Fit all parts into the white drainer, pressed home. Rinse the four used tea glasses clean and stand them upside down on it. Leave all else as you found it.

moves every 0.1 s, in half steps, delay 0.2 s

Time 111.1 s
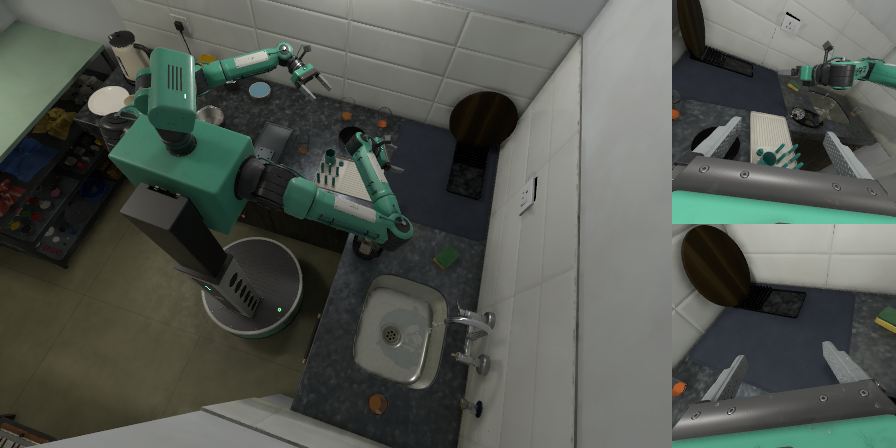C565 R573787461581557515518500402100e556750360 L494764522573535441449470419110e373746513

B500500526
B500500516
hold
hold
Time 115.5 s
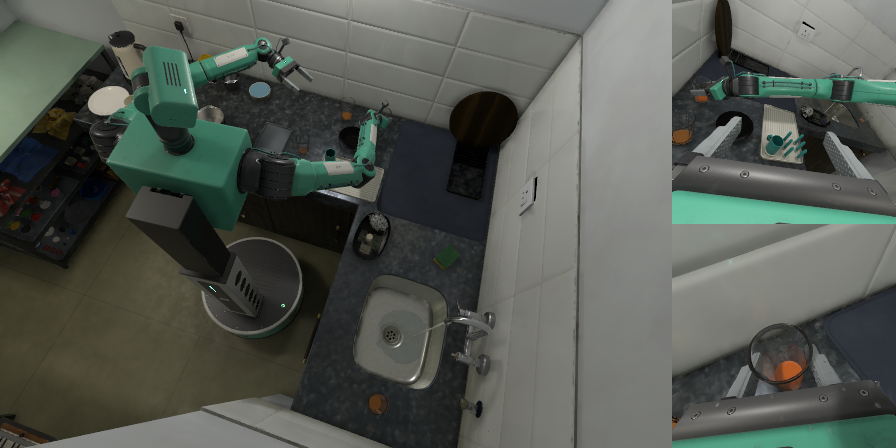C565 R575834557546557568583500444059e533773432 L479764531579535449458470414110e356746509

R497468497
R495438496
R492412488e529480478
R487400476500502500500
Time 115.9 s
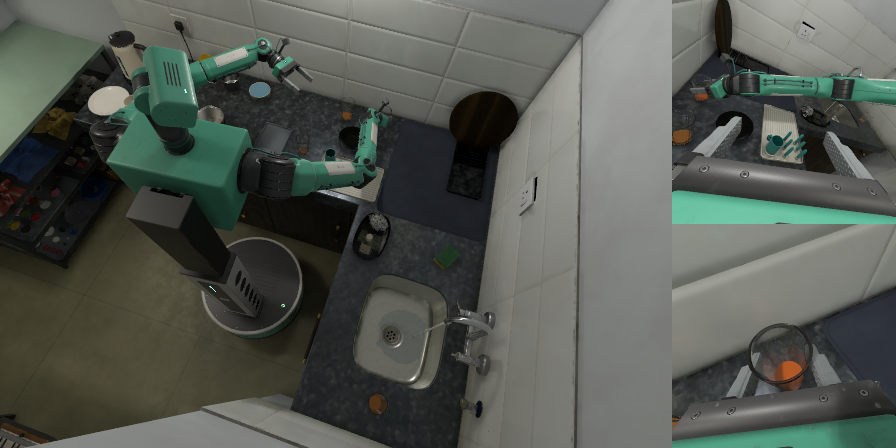C565 R575830557546558568583500444059e534772431 L479764531579535449458470414110e356746509

R486404451501508498500
R485420429501516498500
R484436410500522500500
R485452400500526500500
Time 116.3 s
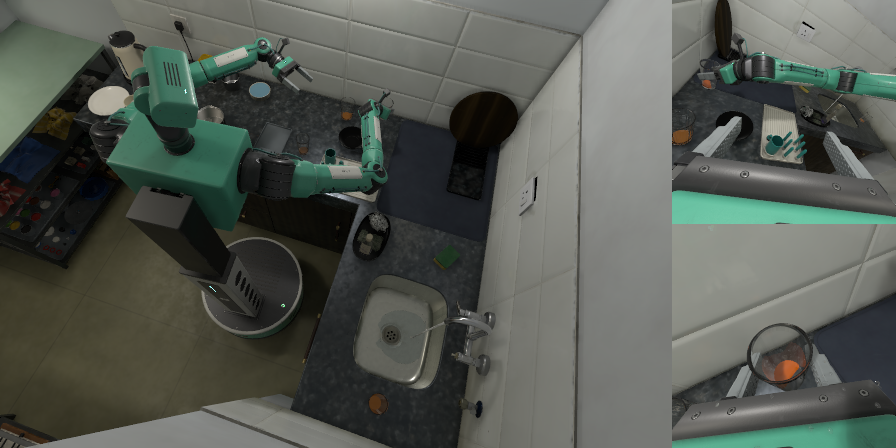C565 R572810549549557566580500441059e543767422 L479764531579535449458470414110e356746509

R486460393500528500500
R489466390500530500500
R487466389500530500500
R487466389500530500500
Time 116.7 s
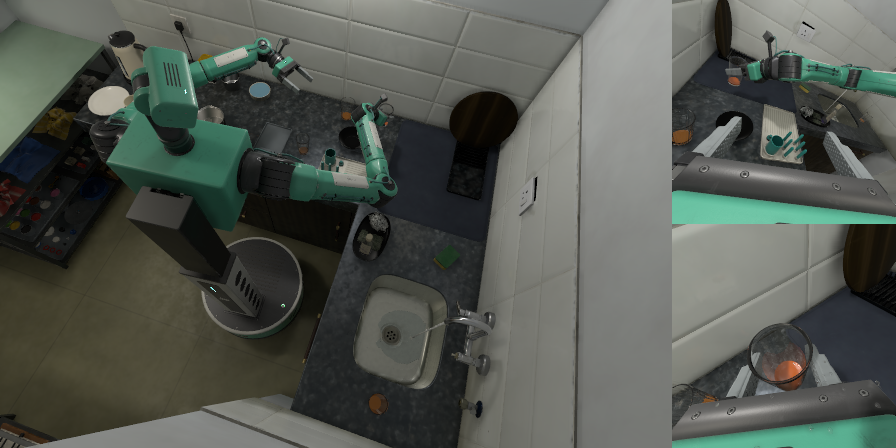C565 R569800528560558555568500426059e550764407 L479764531579535449458470414110e356746509

R487466389500530500500
R486468390500530500500
R484468389500530500500
R486468393500530500500
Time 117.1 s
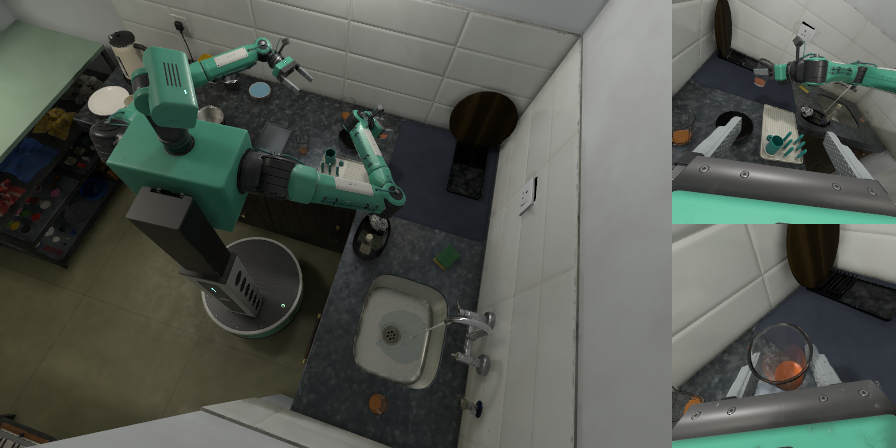C565 R567793504571558541550500413059e555758393 L479764531579535449458470414110e356746509

R489474409500526500500
R492480430498520499500
R494488461
R496494489500504500500
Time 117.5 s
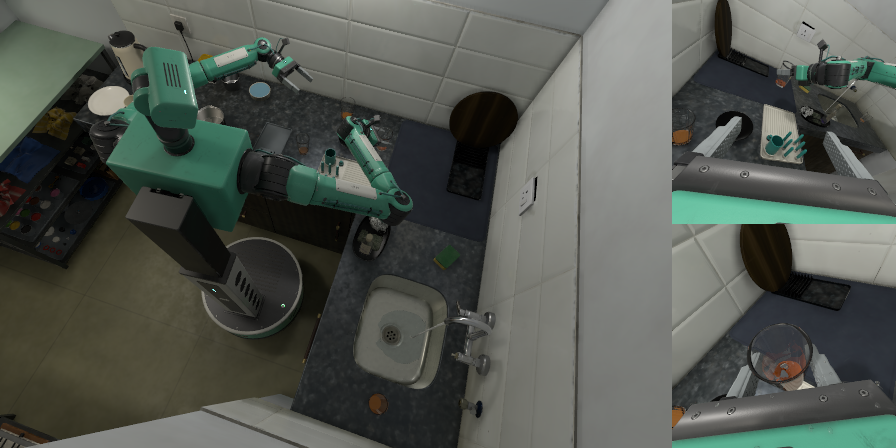C565 R564788483577558527532500405059e558750383 L479764531579535449458470414110e356746509

hold
R498498499
hold
hold
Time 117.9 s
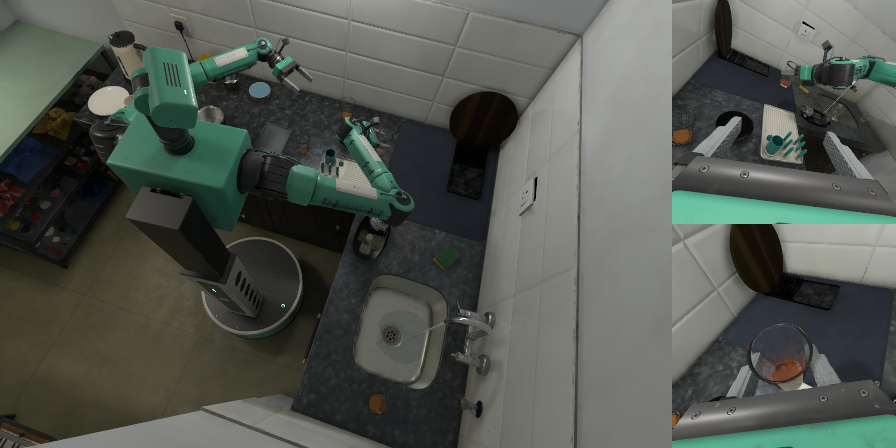C565 R564787480578558524529500404059e559749382 L479764531579535449458470414110e356746509

hold
hold
hold
B500500497
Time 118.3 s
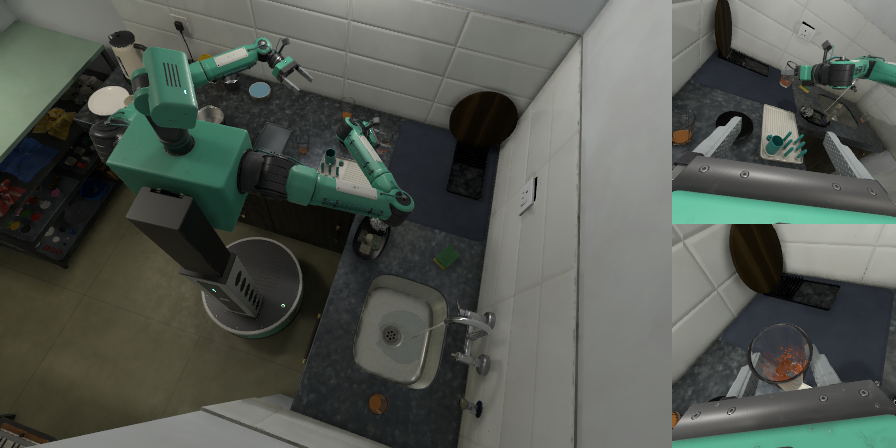C565 R564787480578558524529500404059e559748382 L479764531579535449458470414110e356746509

B500500488
R497496497 B500500477
B500499466
B500499455
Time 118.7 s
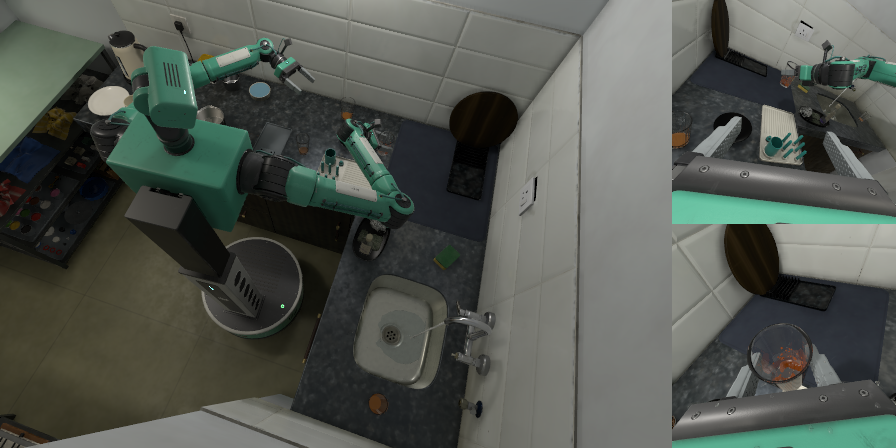C565 R566787476579558522527500404059e559748379 L482764529578535447456470415110e358746510

B500499447
B500499439
R496496499501500498500 B500499432
B499499428
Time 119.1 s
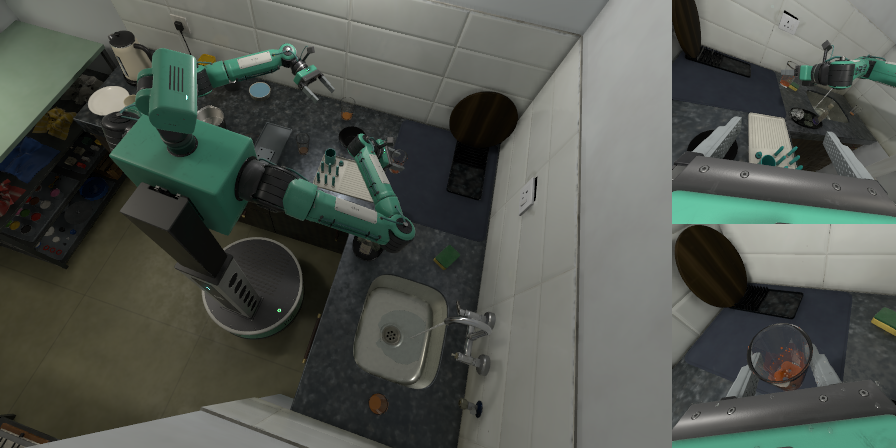C565 R579787451581558510513500401059e557748358 L503764515569535437444470423110e375746514

B499499424
B500499423
B500499423
B500499425
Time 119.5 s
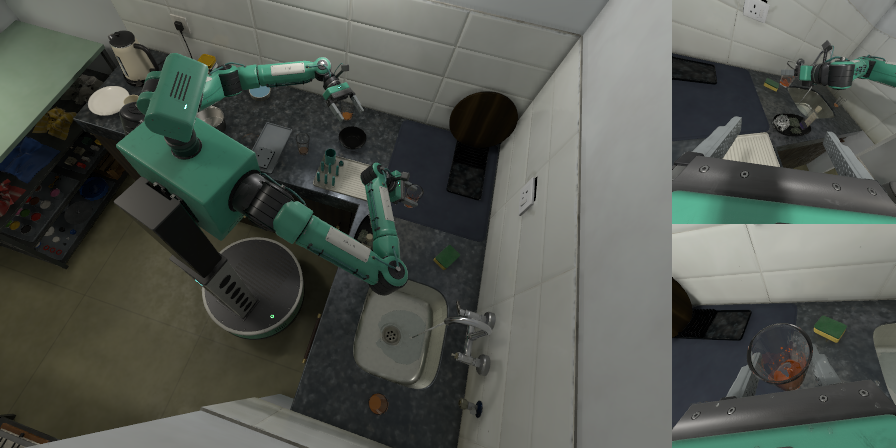C565 R589787408582557492490500400059e548748324 L530764488553535423428470437110e404746516

B500499427
B500499431
B499499439
B499499446
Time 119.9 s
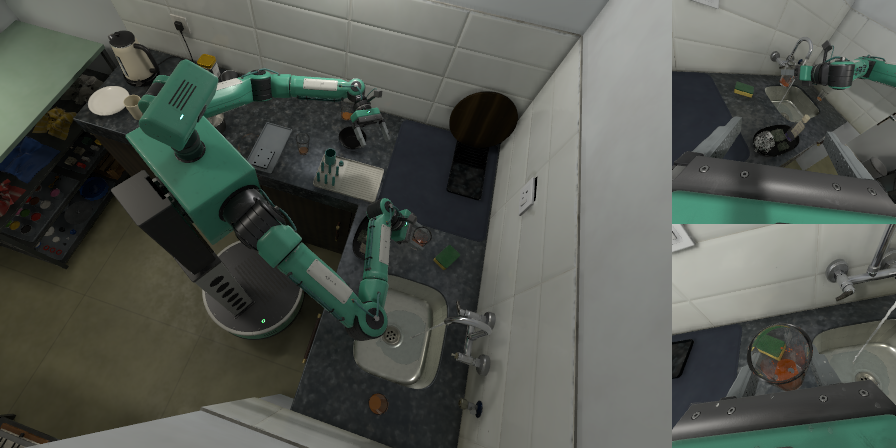C565 R590787364578557474468500405059e531748291 L551764456534535413416470455110e436746511

B500499455
B500499465
B500500475
B500500487
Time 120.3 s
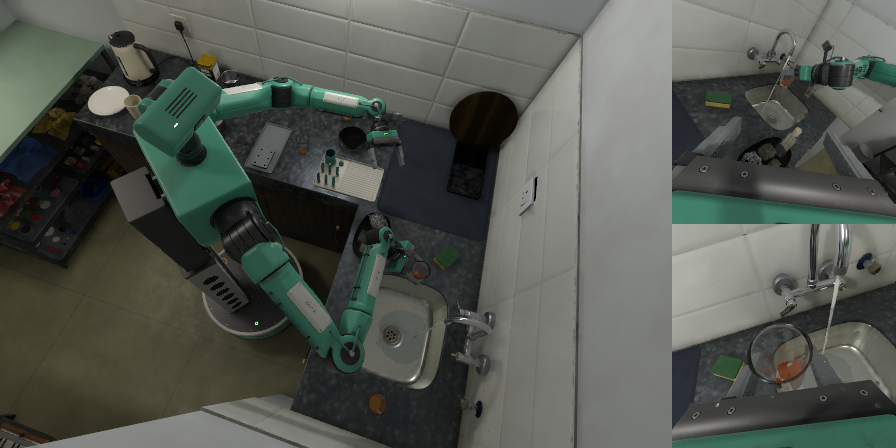C565 R585787335573557462454500411059e514748270 L560764431520535409410470468110e456746503

hold
hold
hold
hold
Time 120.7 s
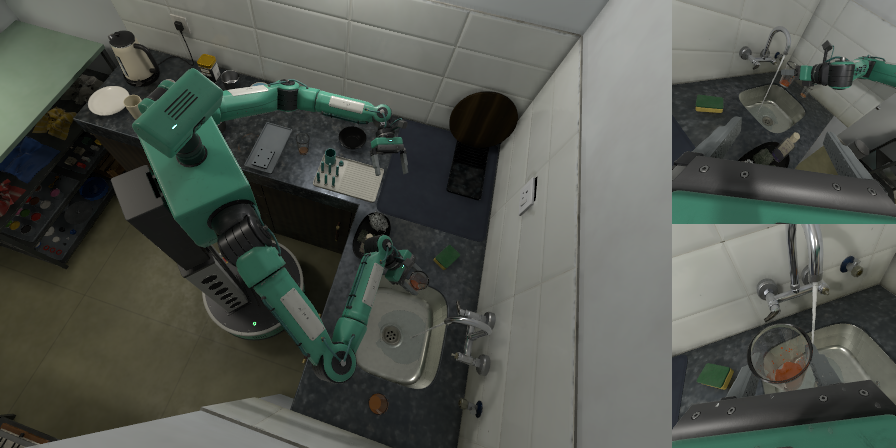C565 R583787328571557460451500413059e508749265 L562764425517535408409470472110e462746500

hold
hold
hold
hold
